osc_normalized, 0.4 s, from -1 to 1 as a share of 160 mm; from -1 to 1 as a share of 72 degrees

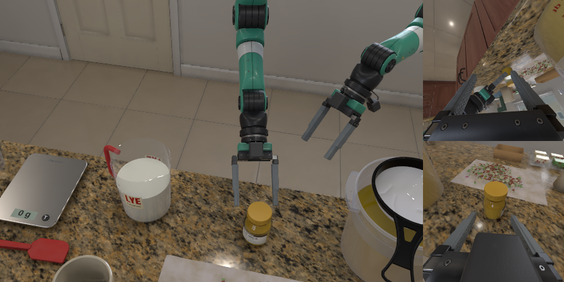R 375 -113 968, 81 19 -55, 23 -97 0, 80. L 225 14 1036, 49 -41 -76, 78 60 18, 80. Base. Camera 994 -102 1765, -70 -14 -70, -20 98 1

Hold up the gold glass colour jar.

[0.263, 0.059, -0.071, 0.004, -0.015, 0.000, -1.00, 0.000, 0.000, 0.000, 0.297, -0.248, -0.458, -1.00, 0.000, 0.000, 0.000]
